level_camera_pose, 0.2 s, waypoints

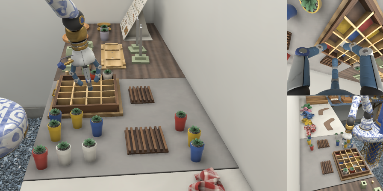R -195 515 1155, 14 98 13, -26 -9 96, 50, tips 0 -33 146, 29 16 147, -29 16 147. Base. Camera 639, 1 44 90, 100 -2 0
R451629539514598513474491596050t500500500i500500500m500500500 B500500500

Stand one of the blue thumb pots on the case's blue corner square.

R442628528508599509469494595050i499500500
